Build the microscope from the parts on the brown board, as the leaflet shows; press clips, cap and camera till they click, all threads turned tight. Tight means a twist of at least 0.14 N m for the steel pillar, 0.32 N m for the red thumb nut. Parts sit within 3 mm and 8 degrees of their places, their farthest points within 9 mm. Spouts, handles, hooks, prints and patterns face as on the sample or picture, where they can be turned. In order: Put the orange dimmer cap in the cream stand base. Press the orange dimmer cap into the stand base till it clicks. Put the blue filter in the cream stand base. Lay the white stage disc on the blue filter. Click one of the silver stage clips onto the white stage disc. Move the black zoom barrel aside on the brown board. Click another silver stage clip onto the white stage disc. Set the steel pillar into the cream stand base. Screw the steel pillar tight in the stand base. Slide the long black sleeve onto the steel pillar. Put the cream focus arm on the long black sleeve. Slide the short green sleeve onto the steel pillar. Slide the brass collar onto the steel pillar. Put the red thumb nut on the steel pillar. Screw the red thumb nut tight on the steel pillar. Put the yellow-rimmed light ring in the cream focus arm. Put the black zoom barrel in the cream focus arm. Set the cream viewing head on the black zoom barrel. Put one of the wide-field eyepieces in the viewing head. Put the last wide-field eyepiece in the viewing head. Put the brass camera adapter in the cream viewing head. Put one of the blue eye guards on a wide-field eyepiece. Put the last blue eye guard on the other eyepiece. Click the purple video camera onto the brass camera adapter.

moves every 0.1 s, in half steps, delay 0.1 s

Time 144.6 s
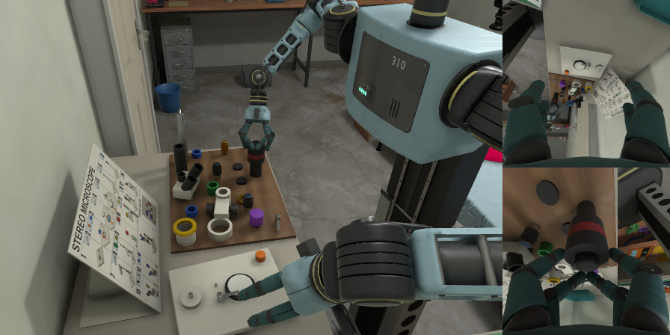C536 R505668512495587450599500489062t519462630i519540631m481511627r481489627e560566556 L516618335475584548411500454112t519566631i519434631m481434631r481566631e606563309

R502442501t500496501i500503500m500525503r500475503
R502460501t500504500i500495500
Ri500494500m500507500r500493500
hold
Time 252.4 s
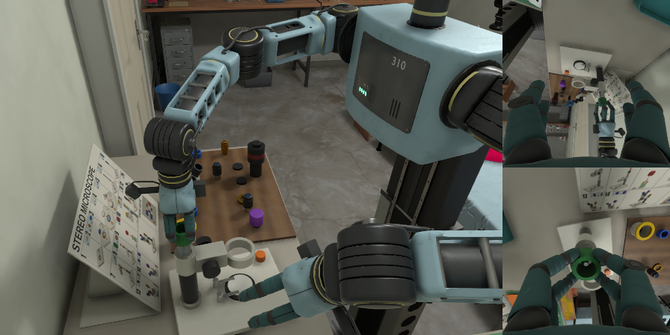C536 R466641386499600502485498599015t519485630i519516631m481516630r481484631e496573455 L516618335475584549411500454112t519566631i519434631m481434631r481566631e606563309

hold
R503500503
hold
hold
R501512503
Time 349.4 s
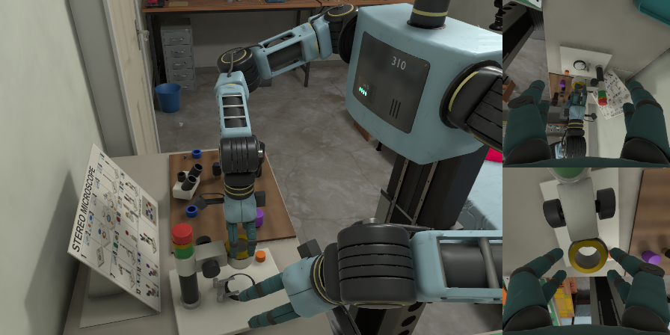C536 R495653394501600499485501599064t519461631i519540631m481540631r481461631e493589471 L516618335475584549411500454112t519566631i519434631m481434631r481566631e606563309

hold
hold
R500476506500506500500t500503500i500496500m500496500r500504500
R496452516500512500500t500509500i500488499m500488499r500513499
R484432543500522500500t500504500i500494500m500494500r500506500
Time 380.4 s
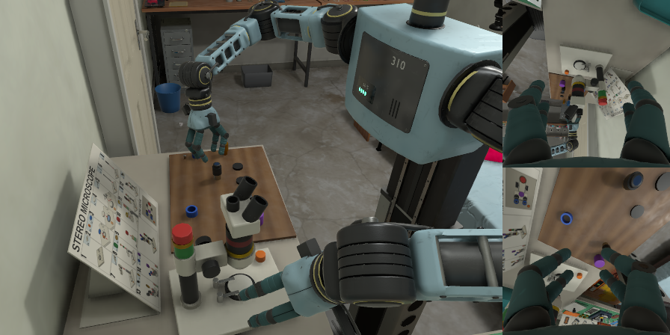C536 R472653477511598483577502563041t519471631i519529631m481528631r481472631e515576541 L516618335475584549411500454112t519566631i519434631m481434631r481566631e606564309

R509576614497544497500
R510580610495544496500
R510582606496544494500
R508576588497538497500
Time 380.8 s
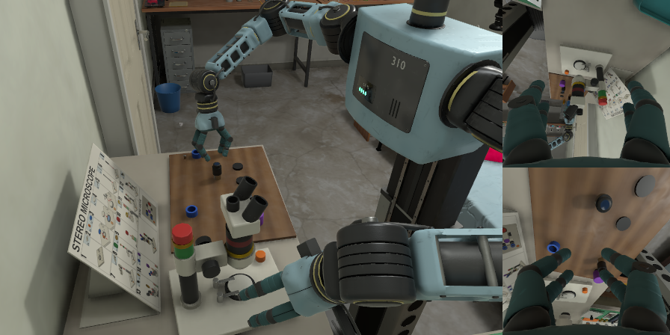C536 R473667495509597477591501541041t519471631i519529631m481528631r481472631e522575546 L516618335475584548411500454112t519566631i519434631m481434631r481566631e606563309

R506568569497530497500
R505554544498520499500
R504540525
R504524512
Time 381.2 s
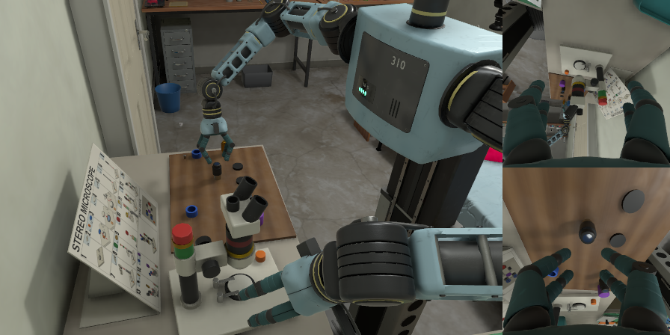C536 R473677505507596475596500528041t519471631i519529631m481528631r481472631e523577546 L516618335475584548411500454112t519566631i519434631m481434631r481566631e606563309

R503510503
hold
hold
hold
hold
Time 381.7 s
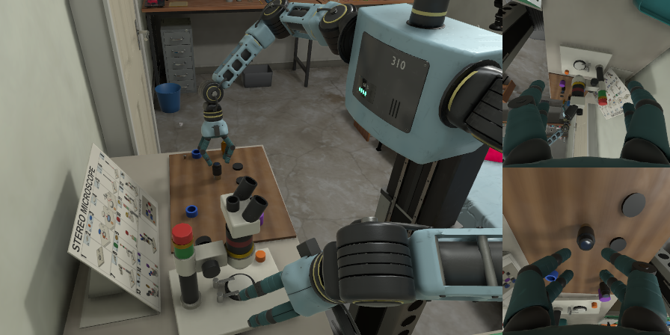C536 R473679505507597475596500528041t519471631i519529631m481528631r481472631e523577546 L516618335475584548411500454112t519566631i519434631m481434631r481566631e606563309

hold
R501498498
R501500496
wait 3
R503514499
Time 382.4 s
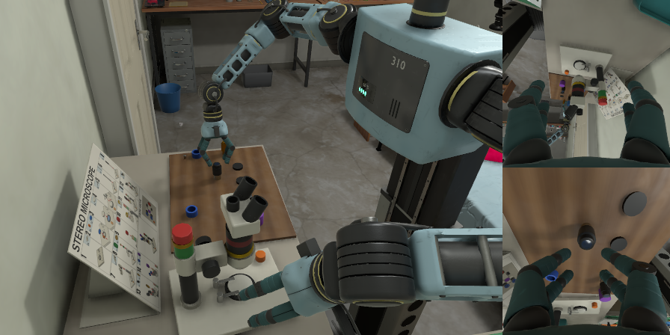C536 R473679505507597475596500528041t519471631i519529631m481528631r481472631e522577546 L516618335475584548411500454112t519566631i519434631m481434631r481566631e606563309

R503528499501500498500
R503540499
R501542498
R502538501
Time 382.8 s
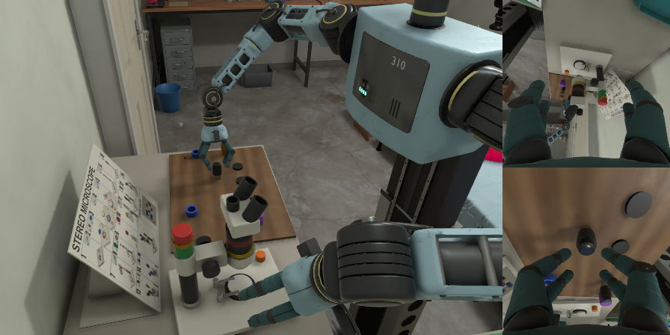C536 R473684504508596475596499528041t519471631i519529631m481528631r481472631e520580544 L516618335475584548411500454112t519566631i519434631m481434631r481566631e606563309

R502530501
R502518501
hold
hold
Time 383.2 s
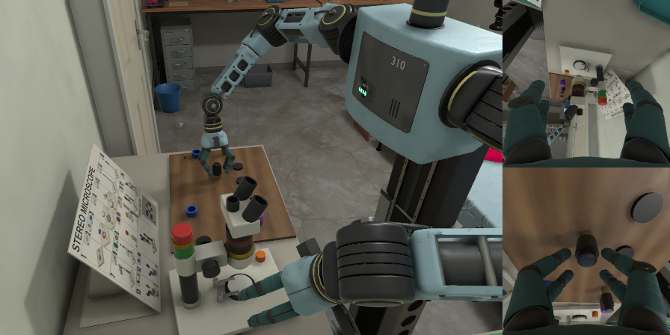C536 R473688504508596475596499528041t519471631i519529631m481528631r481472631e519582543 L516618335475584548411500454112t519566631i519434631m481434631r481566631e606563309

hold
R502500501t500505500i500494500m500494500r500506500
Rt500511500i500488500m500488500r500512500
R502502501t500511500i500488500r500512500
Rt500511500i500488500m500488500r500512500
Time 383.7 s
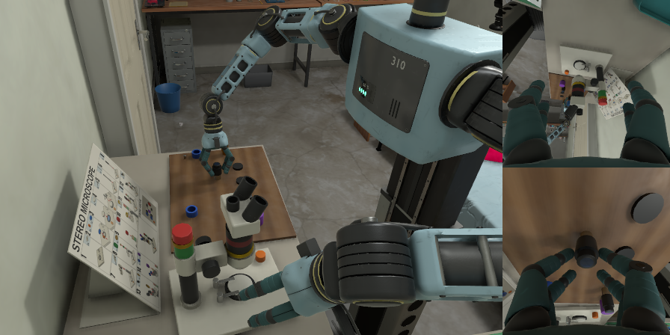C536 R473689504508597475596499528028t519479631i519522632m481520631r481481631e519582543 L516618335475584548411500454112t519566631i519434631m481434631r481566631e606563309

Rt500505498i500490497m500493497r500508497
Rt500517492i500471486m500477488r500524487
Rt500529484i500456471m500465475r500536474
Rt500532482i500454467m500466474r500534473
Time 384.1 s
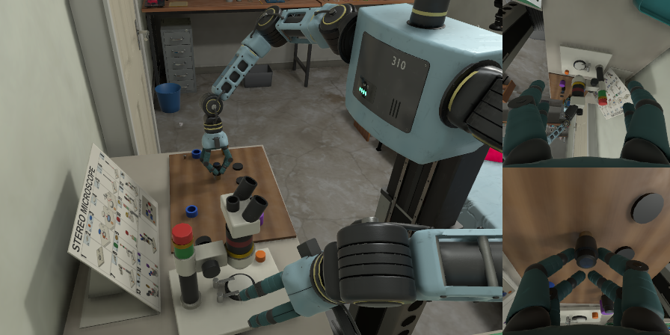C536 R473689504508597475596499528025t519480630i519520631m481506626r481496626e519582543 L516618335475584548411500454112t519566631i519434631m481434631r481566631e606563309

Rt500533482i500453466m500469476r500530476
hold
R502492501
R503478499
R501454496501498503500
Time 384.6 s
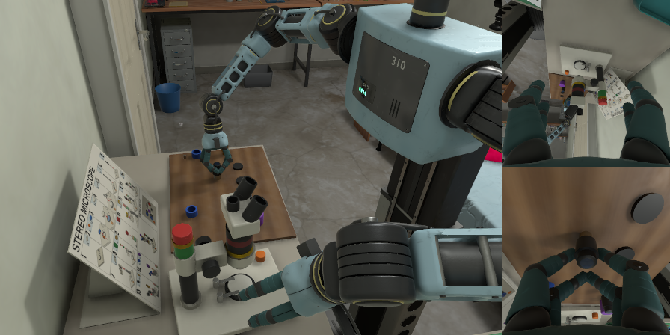C536 R473688504508597475596499528024t519480630i519520631m481505626r481496626e519582543 L516618335475584548411500454112t519566631i519434631m481434631r481566631e606563309

R503428491500492504500
R505402481501482509500
R507382464501470515500
R510376446502462518500
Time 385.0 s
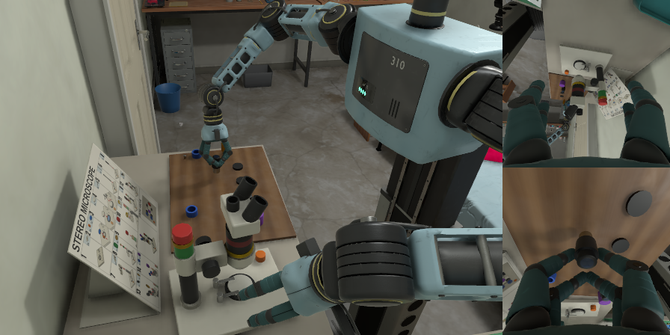C536 R474676502506597476594502533024t519480630i519520631m481505626r481496626e524575547 L516618335475584548411500454112t519566631i519434631m481434631r481566631e606563309

R512378428501456520500
R514390411501456520500
R515400397501456520500
R519412387504456518500
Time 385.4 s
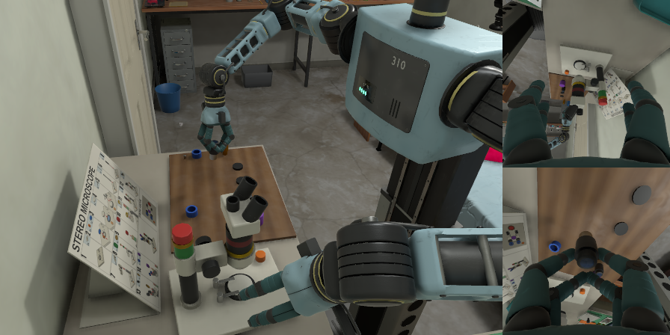C536 R475656490500598478583512555024t519480630i519520631m481505626r481496626e527571549 L516618335475584548411500454112t519566631i519434631m481434631r481566631e606563309

R521422380504454518500
R525428377506454519500
R531430377506456519500e435516457
R537430379506456519500e429514446
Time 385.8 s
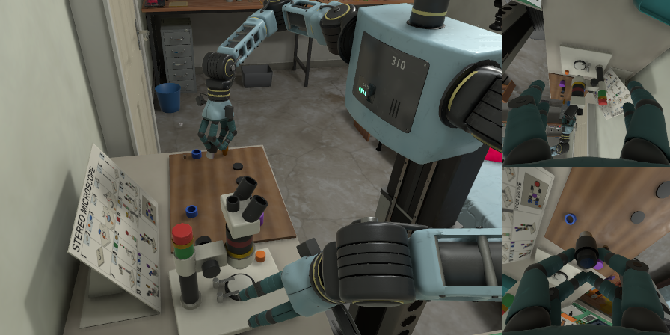C536 R478643470494598481563518575024t519481630i519520631m481505626r481496626e519574544 L516618335475584548411500454112t519566631i519434631m481434631r481566631e606563309

R544430382506456517500e424512435
R552432385506456517500e422512424
R557432387508456518500e419504414
R565432390508456518500
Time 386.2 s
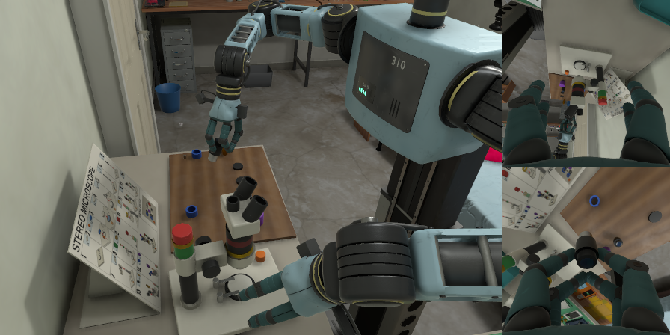C536 R486632450489598483540520589024t519481630i519520631m481505626r481496626e506576533 L516618335475584548411500454112t519566631i519434631m481434631r481566631e606563309

R571432394509456516500
R576432398509456516500
R580434400511456517500
R582438400511456517500
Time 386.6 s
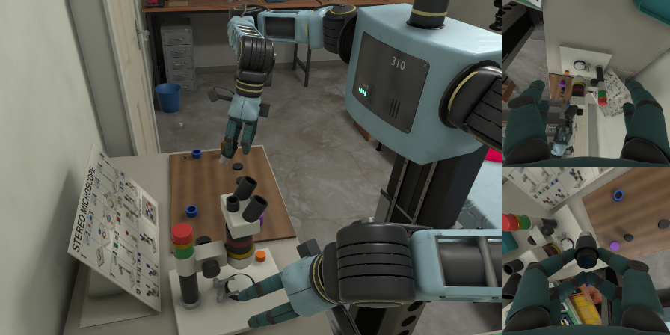C536 R497620432483597485514517598024t519481630i519520631m481505626r481496626e493574512 L516618335475584548411500454112t519566631i519434631m481434631r481566631e606563309

R579444402511458515500
R570454411510464512500
R553470426507472509500
R535488445504480506500
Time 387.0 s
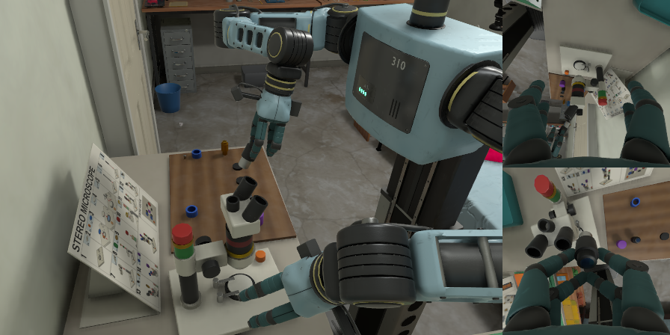C536 R509611415478597488490510599024t519481630i519520631m481505626r481496626e488569488 L516618335475584548411500454112t519566631i519434631m481434631r481566631e606563309

R515504465
R504510482499494502500t500532483i500453464
R498508493
R500504500
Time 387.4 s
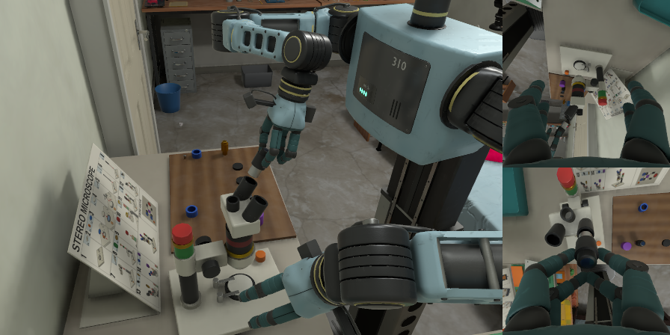C536 R512612409476596488483508598024t519480630i519520631m481505626r481496626e489569482 L516618335475584548411500454112t519566631i519434631m481434631r481566631e606563309

hold
hold
hold
hold
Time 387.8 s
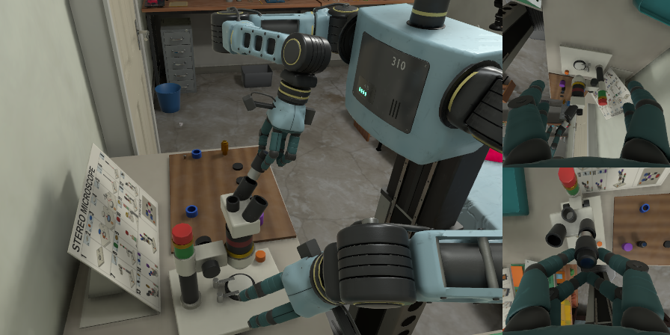C536 R512612409476596487482509598024t519480630i519520631m481505626r481496626e489569482 L516618335475584549411500454112t519566631i519434631m481434631r481566631e606564309

hold
hold
hold
R502498505
hold
hold
R500500504
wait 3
R501502503502502501500
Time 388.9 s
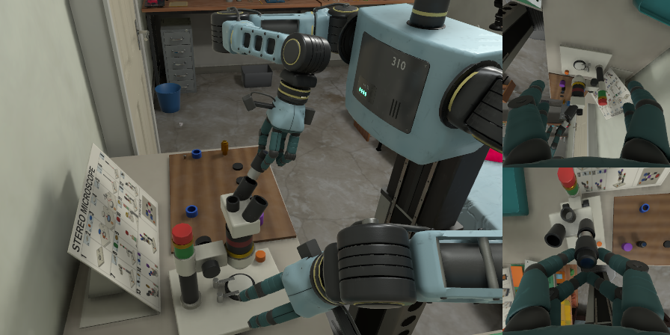C536 R512612409476596487482509598024t519480630i519520631m481505626r481496626e488569483 L516618335475584549411500454112t519566631i519434631m481434631r481566631e606564309

R501508503504504501500
R499512502506504502500
R497512501
R496510500
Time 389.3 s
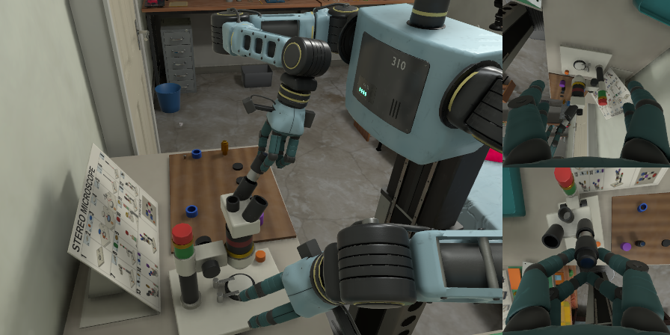C536 R511614409475596490484506599024t519480630i519520631m481505626r481496626e489569481 L516618335475584549411500454112t519566631i519434631m481434631r481566631e606564309

R496510500
R496510500
R496512500
R496510500
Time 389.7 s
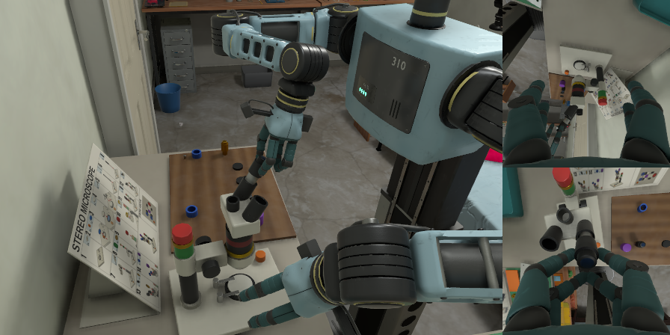C536 R510616408475596491484506599024t519480630i519520631m481505626r481496626e489570481 L516618335475584549411500454112t519566631i519434631m481434631r481566631e606564309

R496510500
R496510500
R496510500
R494510500
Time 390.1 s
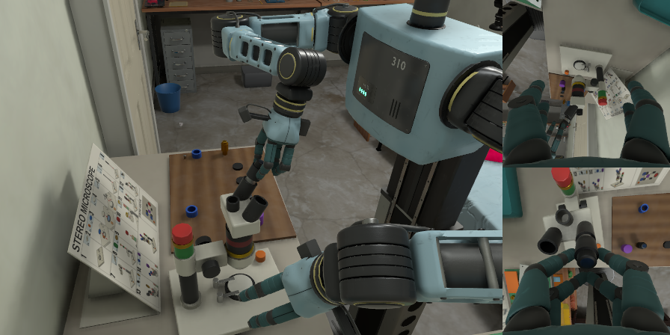C536 R509618408475596491484506599024t519480630i519520631m481505626r481496626e489571481 L516618335475584549411500454112t519566631i519434631m481434631r481566631e606564309

R494510500
R495510502
R497506503
hold
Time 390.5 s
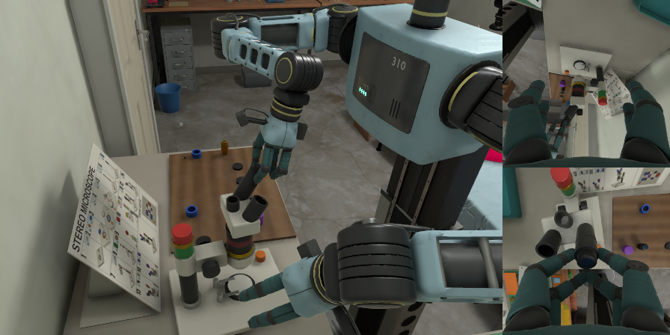C536 R508620408475596490484506599024t519480630i519520631m481505626r481496626e489572482 L516618335475584549411500454112t519566631i519434631m481434631r481566631e606563309

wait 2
Rt500523490i500462478m500477485r500522485
R501500503t500507498i500488496m500493496r500507496
R503498503t500499500i500501500m500501500r500499500
R505494504t500497500i500503500m500503500r500497500
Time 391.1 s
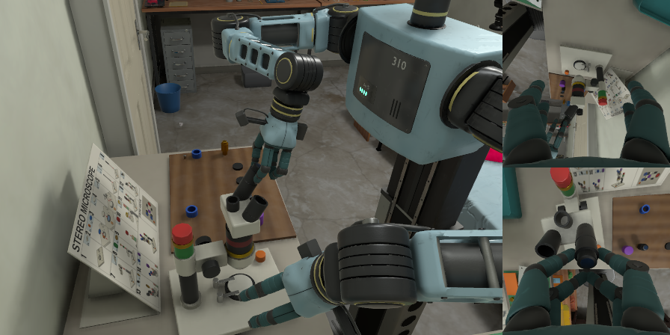C536 R508620408475596490484506599027t519479630i519522631m481507626r481494626e489572482 L516618335475584549411500454112t519566631i519434631m481434631r481566631e606563309

R512480507t500495500i500504500m500506501r500494501
R521464508t500491500i500506499m500514503r500484503
R528454510t500493501m500516504r500483504
R528454510t500498501i500503500m500514504r500485504e501462492 Le498502499
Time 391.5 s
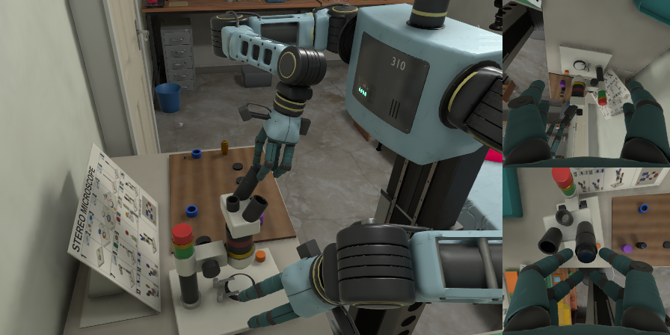C536 R511615408475596490484506599040t519471630i519528631m481518629r481482629e489570481 L516618335475584549411500454112t519566631i519434631m481434631r481566631e606564309

R520466510m500509502r500491502e502464494
Ri500499500m500505501r500495501 Le496496500
Ri500499500m500503500r500497500
hold
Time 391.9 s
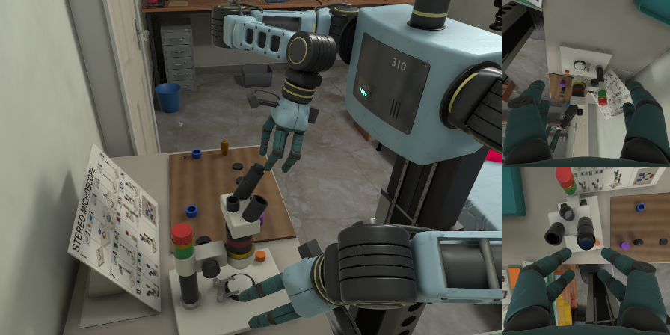C536 R513611409475596490484506599040t519472631i519528631m481526631r481474631e489565481 L516618335475584549411500454112t519566631i519434631m481434631r481566631e606563309

hold
Rm500501500
R500488504503498499500t500499500i500501500m500501500r500499500
R500466506505494498500
R485452522508488496500e502460524
